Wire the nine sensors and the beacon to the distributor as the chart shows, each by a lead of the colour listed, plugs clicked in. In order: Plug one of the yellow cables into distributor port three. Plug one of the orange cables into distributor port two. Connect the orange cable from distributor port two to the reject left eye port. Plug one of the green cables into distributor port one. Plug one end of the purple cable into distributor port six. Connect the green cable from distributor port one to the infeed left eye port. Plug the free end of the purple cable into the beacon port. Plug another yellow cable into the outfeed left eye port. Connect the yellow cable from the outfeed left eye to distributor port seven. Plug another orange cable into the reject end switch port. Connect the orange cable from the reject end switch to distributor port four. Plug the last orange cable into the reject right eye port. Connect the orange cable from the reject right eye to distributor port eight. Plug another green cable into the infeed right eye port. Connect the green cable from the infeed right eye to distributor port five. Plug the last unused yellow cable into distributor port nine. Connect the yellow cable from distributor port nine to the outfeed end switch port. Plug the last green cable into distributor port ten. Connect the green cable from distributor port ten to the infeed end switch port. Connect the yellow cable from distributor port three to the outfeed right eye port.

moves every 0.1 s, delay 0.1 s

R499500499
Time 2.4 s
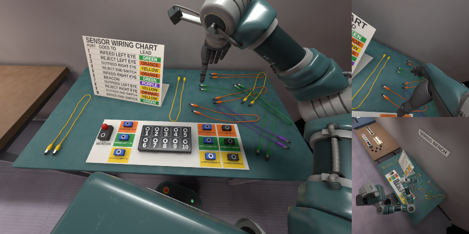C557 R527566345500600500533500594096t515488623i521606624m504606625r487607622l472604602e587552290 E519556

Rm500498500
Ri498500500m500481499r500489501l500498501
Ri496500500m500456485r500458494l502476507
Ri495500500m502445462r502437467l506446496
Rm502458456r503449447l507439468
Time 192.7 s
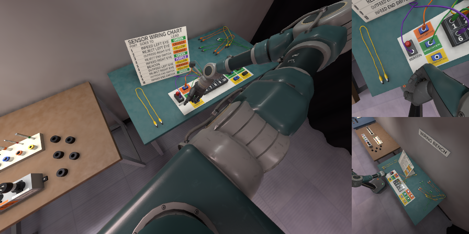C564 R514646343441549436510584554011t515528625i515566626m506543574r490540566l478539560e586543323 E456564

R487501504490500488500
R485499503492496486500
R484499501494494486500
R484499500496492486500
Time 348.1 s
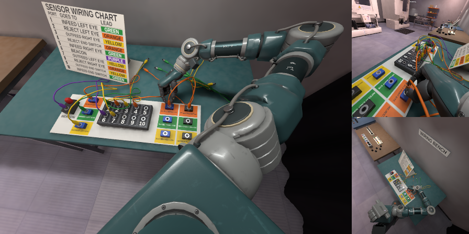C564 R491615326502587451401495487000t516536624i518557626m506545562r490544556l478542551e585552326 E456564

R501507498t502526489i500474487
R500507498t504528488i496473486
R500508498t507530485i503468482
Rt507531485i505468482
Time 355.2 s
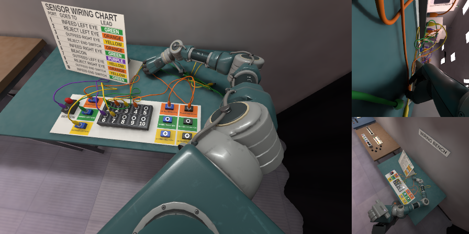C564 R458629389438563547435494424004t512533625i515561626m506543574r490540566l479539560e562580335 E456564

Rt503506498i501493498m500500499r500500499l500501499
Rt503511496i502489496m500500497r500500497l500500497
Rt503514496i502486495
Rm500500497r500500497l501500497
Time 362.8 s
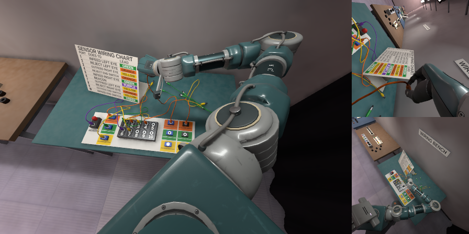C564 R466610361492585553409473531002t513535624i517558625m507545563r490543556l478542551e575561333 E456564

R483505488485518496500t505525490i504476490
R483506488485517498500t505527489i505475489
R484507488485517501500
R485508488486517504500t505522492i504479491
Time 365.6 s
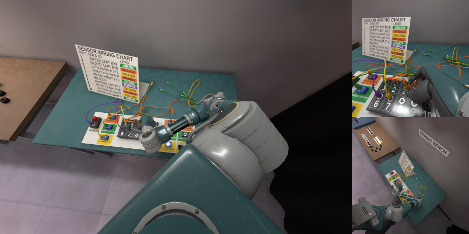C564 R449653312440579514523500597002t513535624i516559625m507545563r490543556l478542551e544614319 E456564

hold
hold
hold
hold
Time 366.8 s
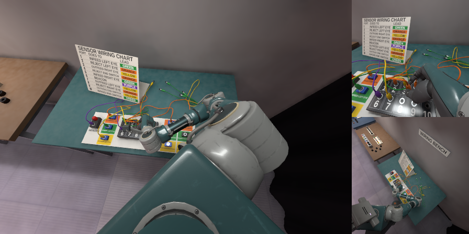C564 R449653312440579514523500597002t513535624i516559625m507545563r490543556l478542551e544614319 E456564

hold
hold
hold
hold
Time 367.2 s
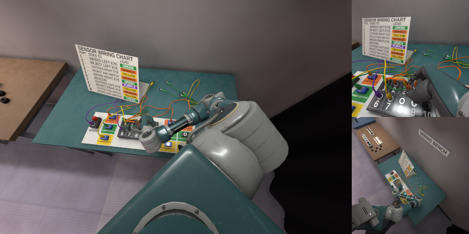C564 R449653312440579514523500597002t513535624i516559625m507545563r490543556l478542551e544614319 E456564

hold
hold
hold
hold
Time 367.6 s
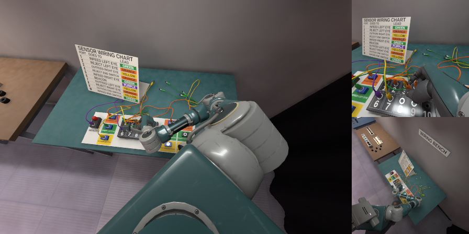C564 R449653312440579514523500597002t513535624i516559625m507545563r490543556l478542551e544614319 E456564

hold
hold
hold
hold
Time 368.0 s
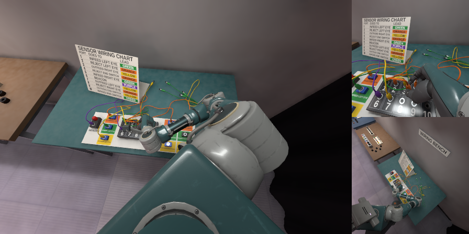C564 R449653312440579514523500597002t513535624i516559625m507545563r490543556l478542551e544614319 E456564

hold
hold
hold
hold
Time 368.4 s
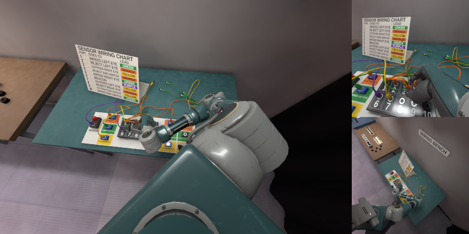C564 R449653312440579514523500597002t513535624i516559625m507545563r490543556l478542551e544614319 E456564

hold
hold
hold
Rt503512496i501488496
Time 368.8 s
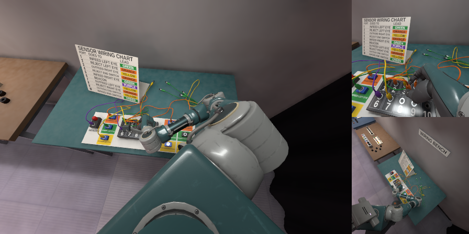C564 R449653312440579514523500597002t513535624i516559625m507545563r490543556l478542551e544614319 E456564

hold
hold
hold
hold
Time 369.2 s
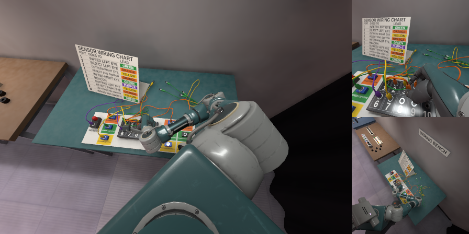C564 R449653312440579514523500597002t514534624i516559625m507545563r490543556l478542551e544614319 E456564

hold
hold
hold
hold
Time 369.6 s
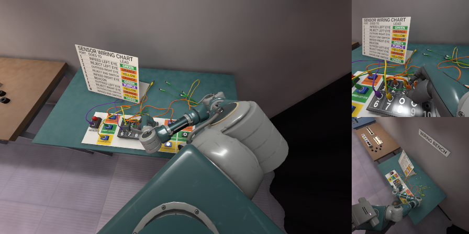C564 R449653312440579514523500597002t514534624i516559625m507545563r490543556l478542551e544614319 E456564

hold
hold
hold
hold
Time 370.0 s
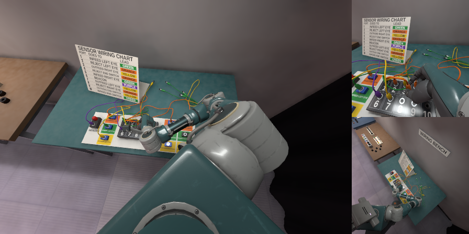C564 R449653312440579514523500597002t514534624i516559625m507545563r490543556l478542551e544614319 E456564

hold
hold
hold
hold
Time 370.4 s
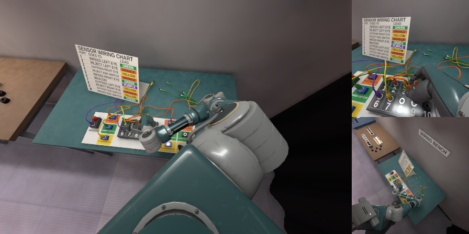C564 R449653312440579514523500597002t514534624i516559625m507545563r490543556l478542551e544614319 E456564

hold
hold
Rt501512497
hold
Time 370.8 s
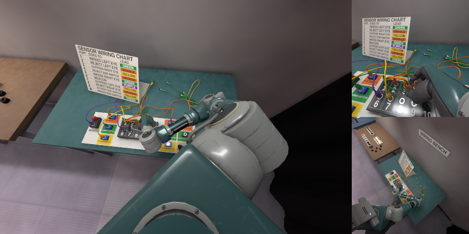C564 R449653312440579514523500597002t514534624i516559625m507545563r490543556l478542551e544614319 E456564

hold
hold
hold
hold
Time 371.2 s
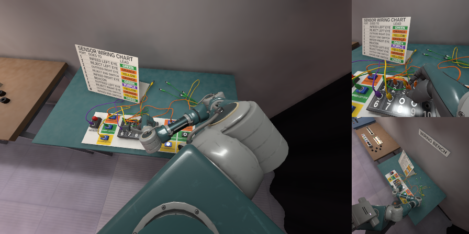C564 R449653312440579514523500597002t513534624i516559625m507545563r490543556l478542551e544614319 E456564

hold
hold
hold
hold
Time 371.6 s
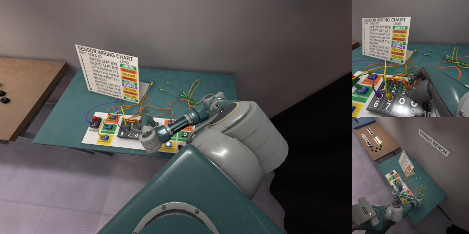C564 R449653312440579514523500597002t513534624i516559625m507545563r490543556l478542551e544614319 E456564

hold
hold
hold
hold
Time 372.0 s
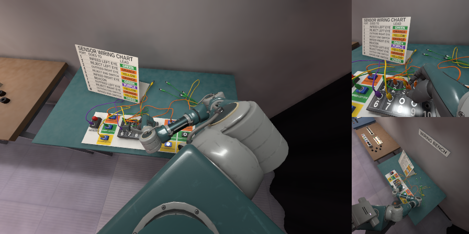C564 R449653312440579514523500597002t513534624i516559625m507545563r490543556l478542551e544614319 E456564

hold
hold
hold
hold
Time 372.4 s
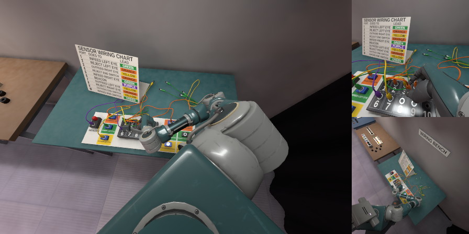C564 R449653312440579514523500597002t513534624i516559625m507545563r490543556l478542551e544614319 E456564

hold
hold
hold
hold
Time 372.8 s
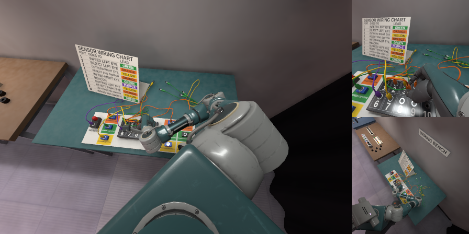C564 R449653312440579514523500597002t513534624i516559625m507545563r490543556l478542551e544614319 E456564

hold
hold
hold
hold
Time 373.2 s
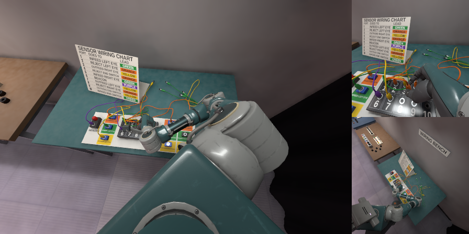C564 R449653312440579514523500597002t513534624i516559625m507545563r490543556l478542551e544614319 E456564

hold
hold
hold
hold
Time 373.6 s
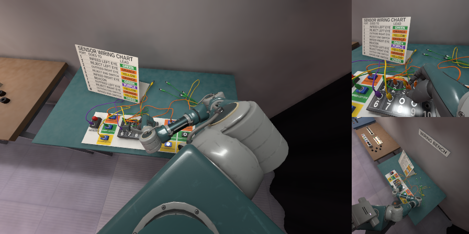C564 R449653312440579514523500597002t513534624i516559625m507545563r490543556l478542551e544614319 E456564

hold
hold
hold
hold
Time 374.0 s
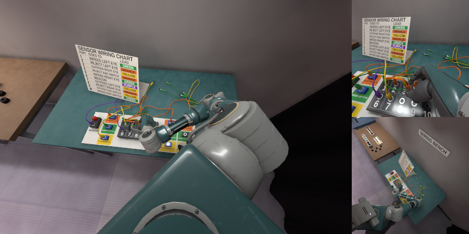C564 R449653312440579514523500597002t513534624i516559625m507545563r490543556l478542551e544614319 E456564

hold
hold
hold
hold
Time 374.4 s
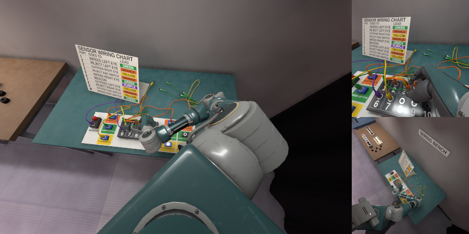C564 R449653312440579514523500597002t513534624i516559625m507545563r490543556l478542551e544614319 E456564

R494501496500500501500
R488503493500500502500t501512496
R486504491501500502500
R487505491501500502500
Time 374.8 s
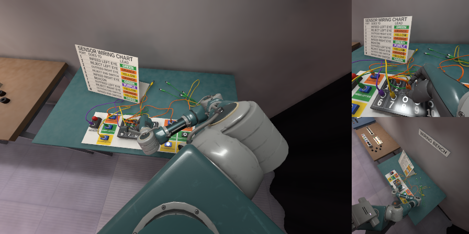C564 R446654311439578514523500597002t513535624i516559625m507545563r490543556l478542551e542615318 E456564

R490508494
R494512496
R497512497
R499509498e499500500
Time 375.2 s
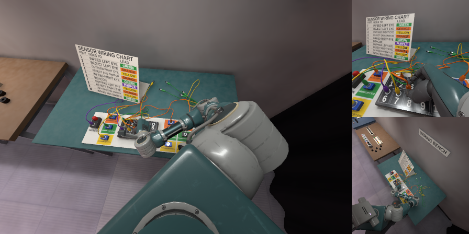C564 R442658309438577515523500597002t513535624i516559625m507545563r490543556l478542551e539618315 E456564

R500505499
hold
R500500498
hold
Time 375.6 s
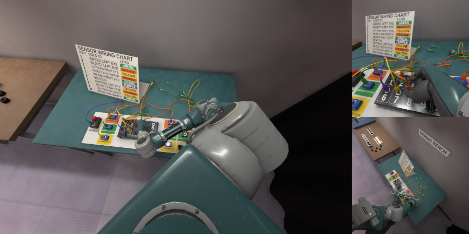C564 R442660309438577515523500597002t513535624i516559625m507545563r490543556l478542551e538619315 E456564

hold
R500501499
R501502499
R501503499
R500504498
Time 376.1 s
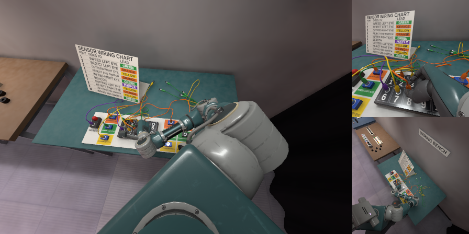C564 R442661309438577515523500597002t513535624i516559625m507545563r490543556l478542551e538619314 E456564

R500505498
R501505498
R501504499
Rt501514496i503486495
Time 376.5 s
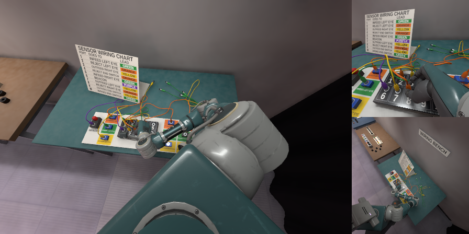C564 R442663309438577515523500597002t513535624i516559625m507545563r490543556l478542551e539619314 E456564

Rt501516495i503484494
Rt501519493i503481492
Rt501523491i503477490
R500502499t502525490i504475489
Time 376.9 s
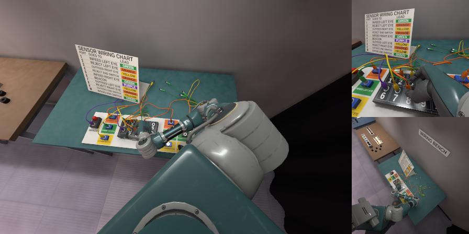C564 R442663309438577515523500597002t514535624i516559625m507545563r490543556l478542551e539619314 E456564

R500502499t502526489i504474488
Ri502475488
Rt503526489
hold
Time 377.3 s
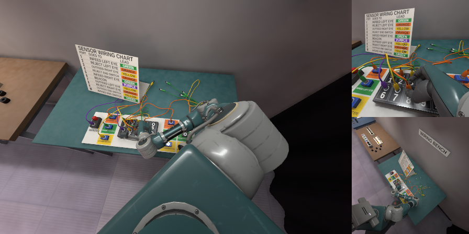C564 R442663309438577514523500597001t513535624i517558625m507545563r490543556l478542551e538619314 E456564

hold
R500499499
R501497499
R501494500t504523491i504477490
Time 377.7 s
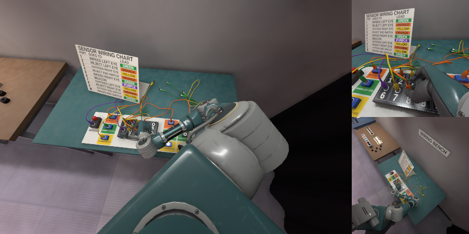C564 R442663309438577514523500597001t513535624i516558625m507545563r490543556l478542551e539619314 E456564

R502492500t503519493i503481492
Rt504522491i504478490
Rt504520492i504480491
Rt503512496i502488495
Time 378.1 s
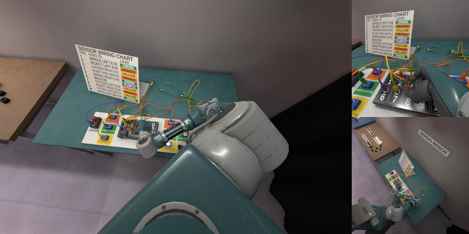C564 R443661309438577515523500597001t512535624i516559625m507545563r490543556l478542551e539619314 E456564

Ri499489496
Rt505512497
hold
hold
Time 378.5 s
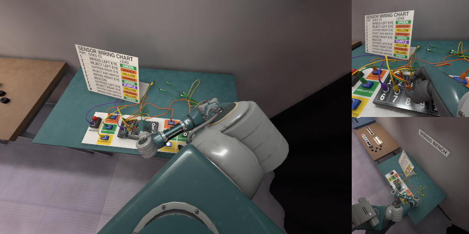C564 R443661309438577515523500597002t512535624i517559625m507545563r490543556l478542551e539619314 E456564

hold
R498500499498498500500
R497501499496496501500
R498502500
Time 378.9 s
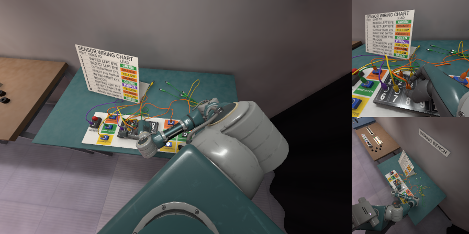C564 R443661309438577513522501598002t514535624i516559625m507545563r490543556l478542551e539618314 E456564

R500502499
R500503498
R500503498
R500503499
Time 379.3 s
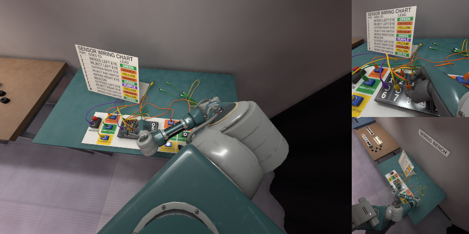C564 R442662309437577510520504598002t514535624i516559625m507545563r490543556l478542551e540618315 E456564

R501503499e500498503
R502502498t502514495i502486495
R503501498t502516494i502484494
Rt502519493i503481493
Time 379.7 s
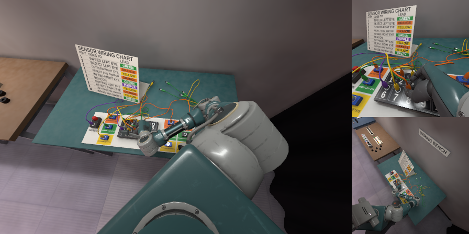C564 R442663309437577510520504598002t514535624i517559625m507545563r490543556l478542551e540617316 E456564

Rt502521492i503479491
Rt502523491i503476490
R500501499t501516494i500483493
Rt502518493i501482492
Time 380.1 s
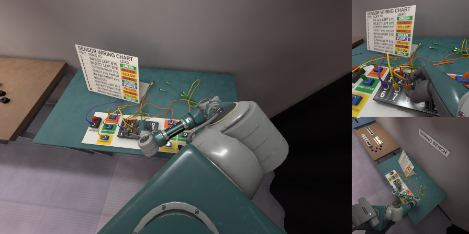C564 R443663309437577510520504598001t514535624i518559625m507545563r490543556l478542551e541617316 E456564

Rt503521492i503479491
Rt503524490i504477490
Rt504527489i504475489
R500501499500500500500t503524491i500478490
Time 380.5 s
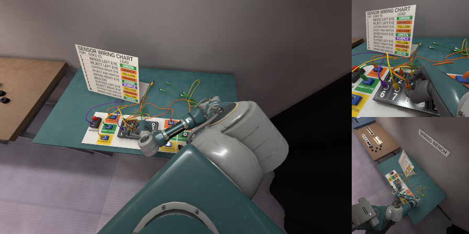C564 R443663309437577510520504598001t514535624i520558625m507545563r490543556l478542551e541617315 E456564

Rt504526489i502475488
R500502499
R500502498
hold
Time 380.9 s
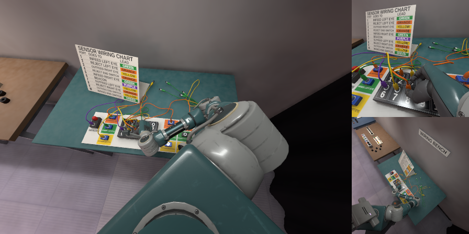C564 R443663309436577510520504598001t513535624i516558625m507545563r490543556l478542551e541617316 E456564

hold
R500497499
R502492499
R507484502t504523491i503478490
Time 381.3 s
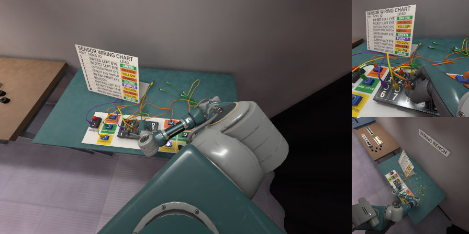C564 R443663309437577509520504598001t513535624i517558625m507545563r490543556l478542551e541617316 E456564

R513478504t505525490i504476489
R515482505t505517494i501483493
R514488504t506511497i499489496e513488509
R508494502i501489496
